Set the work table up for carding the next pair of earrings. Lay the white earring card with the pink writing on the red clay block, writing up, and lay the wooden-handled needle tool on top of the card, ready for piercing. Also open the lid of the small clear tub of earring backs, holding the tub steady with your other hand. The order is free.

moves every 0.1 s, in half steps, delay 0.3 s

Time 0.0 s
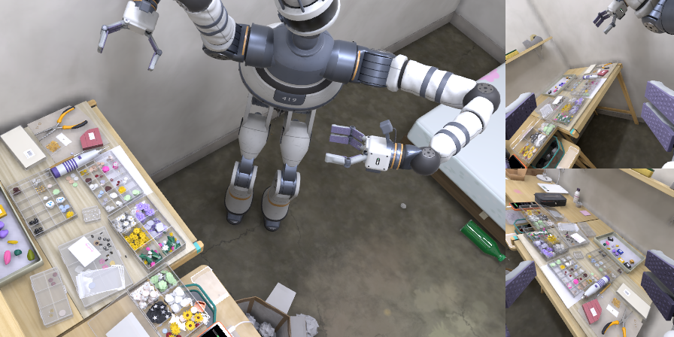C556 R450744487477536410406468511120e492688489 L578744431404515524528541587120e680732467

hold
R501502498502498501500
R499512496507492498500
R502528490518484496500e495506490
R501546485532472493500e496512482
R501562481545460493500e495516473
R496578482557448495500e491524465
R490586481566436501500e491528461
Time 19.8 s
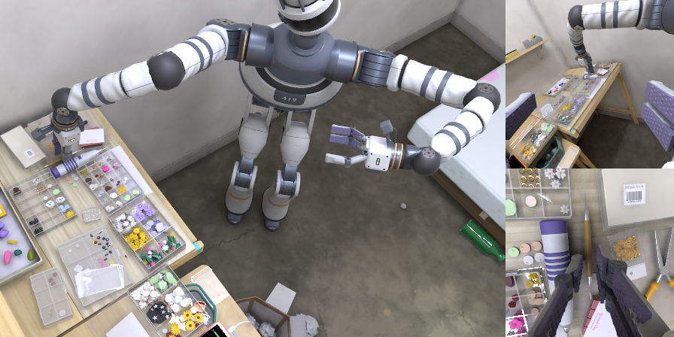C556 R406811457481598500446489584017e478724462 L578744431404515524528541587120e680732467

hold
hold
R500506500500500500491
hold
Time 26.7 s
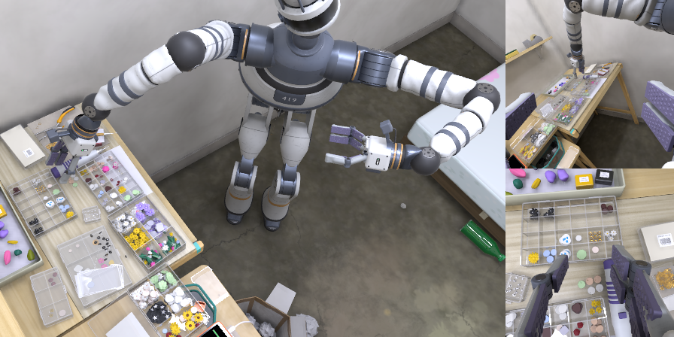C556 R409799433450581470449500586054e488710465 L578744431404515524528541587120e680732467

R577506453508518477500e473502516
R590504464510512467500e475502516
R590500469509506465500e476500519
R575498476507500469500e480502514
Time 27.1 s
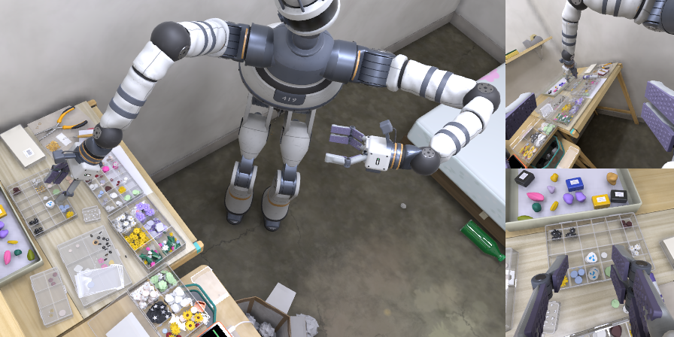C556 R413799420441577477460497592054e480709470 L578744431404515524528542587120e680732467

R550496484504498478500
hold
R505500498499500496500
hold
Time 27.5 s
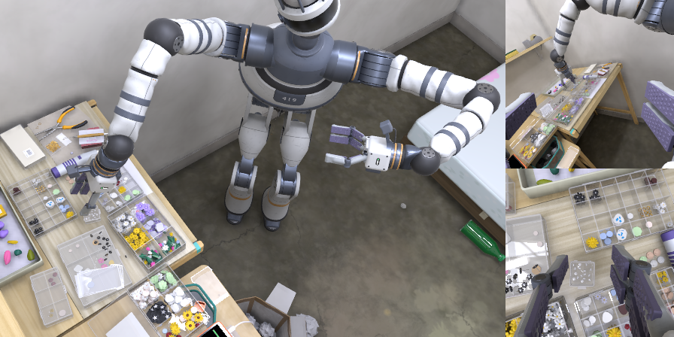C556 R430799413457589485465499594054e476709473 L578744431404515524528542587120e680732467

hold
hold
R494524498505500485500
R489546496510500472500
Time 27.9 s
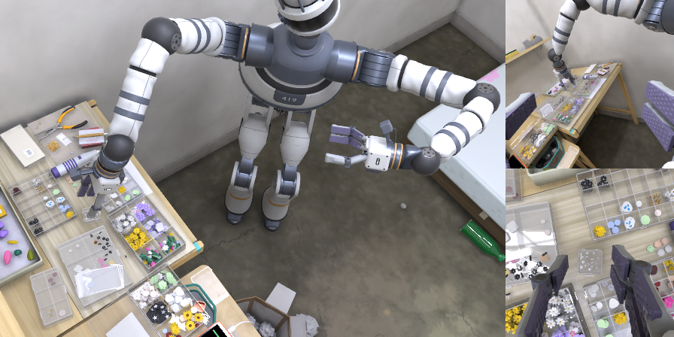C556 R433799412462591486465500594054e475709473 L578744431404515524528541587120e680732467

R486554497509500476500
R492546497504500489500
R499538497499500496500
R501534498
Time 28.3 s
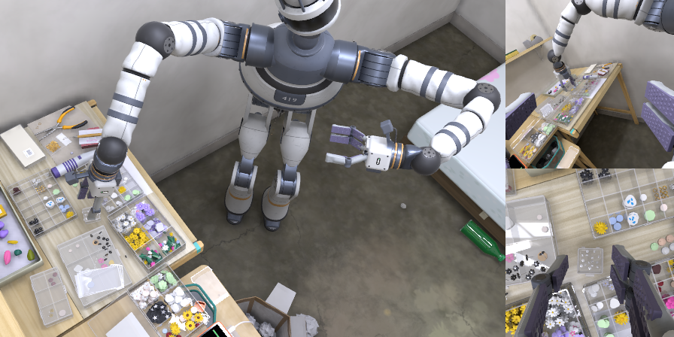C556 R432803412470595489465500594054e469715473 L578744431404515524528541587120e680732467

R498522499
hold
hold
R500500500500500500484
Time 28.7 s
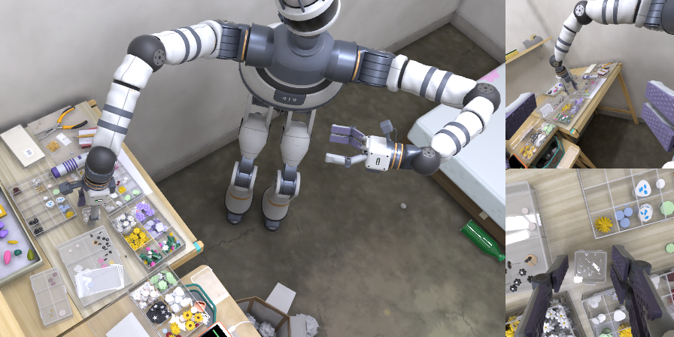C556 R431812412476597491465500594054e466722471 L578744431404515524528541587120e680732467

R500500500
hold
hold
hold
hold
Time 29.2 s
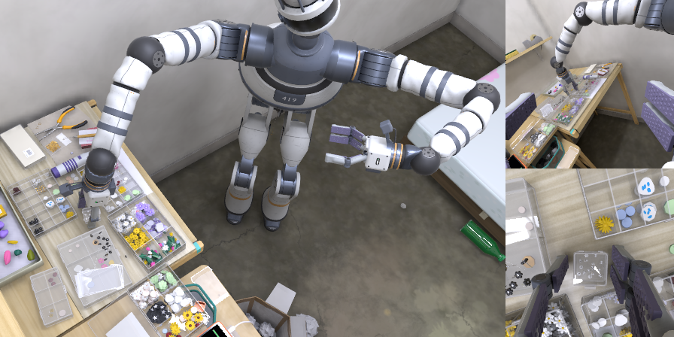C556 R431813412476597491465500594054e466723471 L578744431404515524528541587120e680732467

hold
R500500500500500500495
hold
hold
R500472500
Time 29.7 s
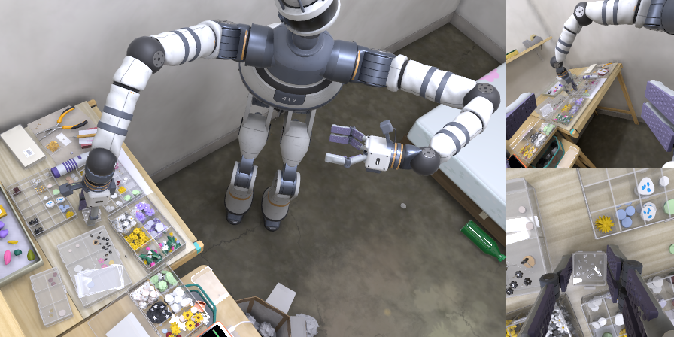C556 R431813412476597491465500594041e466723471 L578744431404515524528541587120e680732467

R504446501
R515438499
R531450496 L494504500501498498490
R552464491 L461524496506490496500
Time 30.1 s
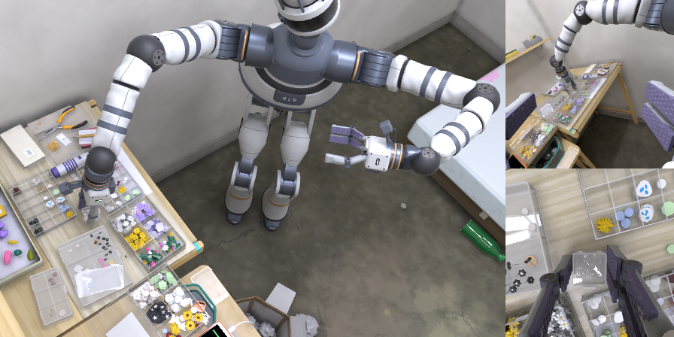C556 R431809412476597491465500594041e466722472 L578744431404515524528541587120e680732467

R567474490e541464492 L425546494512482491500
R576480489e545466489 L403562490515478488500
R576482489 L402562490515474488500
R577482488 L402562490514474490500
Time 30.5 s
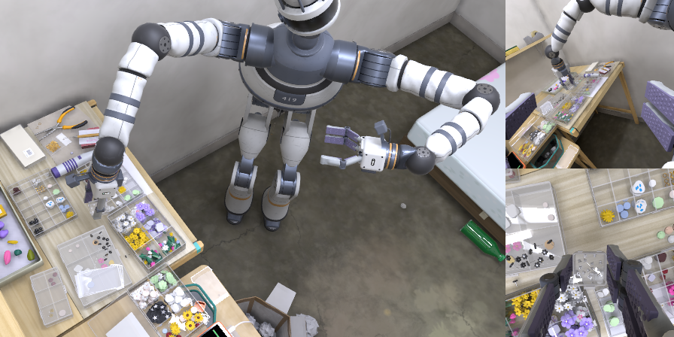C556 R438800411476597491465500594041e469715474 L573747431404516520525539589117e679732466

R576486489 L403564492516472491500
R579484488e529484496 L401564492516472491500
R576484489e528488493 L401562492515472493500
R576484489500500500500e532486495 L401562492515474493500
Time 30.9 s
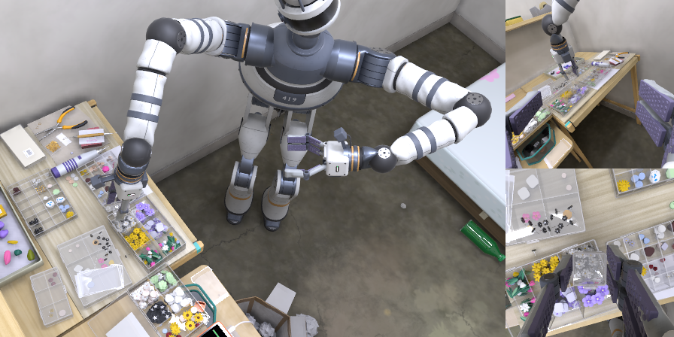C556 R453796409476597491465500594041e478708472 L553759429403522507513528595110e670730455

R578484490 L402562490515472495500
R579484488e528492493 L402562490515472495500
R579484488e526496492 L401562492516470497500
R576484489e524498492 L401560492514472497500
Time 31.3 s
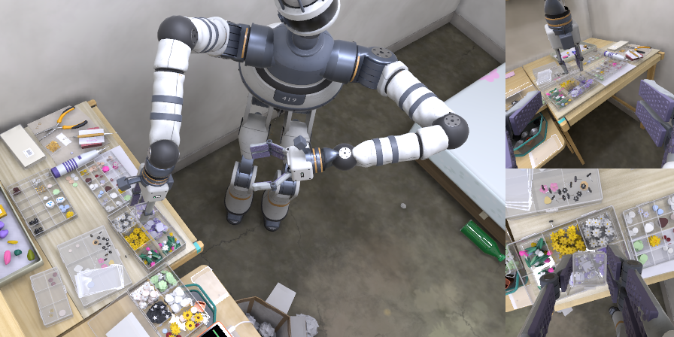C556 R468793407475596491465500594041e484705471 L533772427404527493498517599110e655737443

R572484490e518500492 L401560492513472498500
R547490494 L401562492513472498500
L407558492513472498500e392564505
L440538495509480499500e428540506
